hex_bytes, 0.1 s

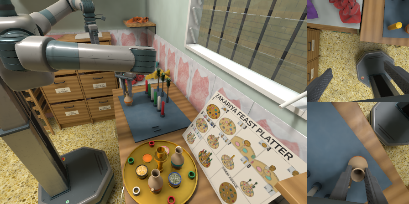R -173 533 861, 0 100 0, -91 0 42, 31. L -400 308 1083, 0 100 0, 51 0 -86, 128. Base. Camera 633, 0 57 82, 100 0 0

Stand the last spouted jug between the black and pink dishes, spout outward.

84A7B977380080178EFF3800800800800800800000800800800
